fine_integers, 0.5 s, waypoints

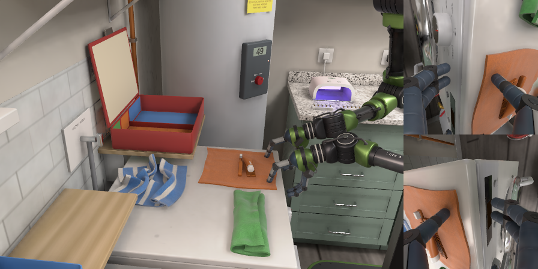R 422 -88 -5, 53 0 -85, -85 0 -53, 64, tips 0 -41 146, 12 39 146, -12 39 146. L 420 83 -5, 53 0 -85, 85 0 53, 63, tips 0 41 146, 12 -39 146, -12 -40 147. Base. Camera 557 1081 628, 11 -90 -42, -99 -13 1
42154,-8768,-546,-19003,19079,-5486,6356,0,-4140,14590,1152,3930,14633,-1151,3922,14643,41997,8340,-497,19056,19020,5522,6343,0,4118,14594,1152,-3918,14627,-1151,-3952,14689,0,0,0

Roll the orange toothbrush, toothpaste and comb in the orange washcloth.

40163,-8714,-723,-19031,19110,-5443,6117,0,-3791,14484,1151,3894,14638,-1152,3982,14645,39909,8466,-685,19049,19058,5348,6180,0,3749,14535,1151,-3952,14630,-1151,-3939,14698,3,-3,-2
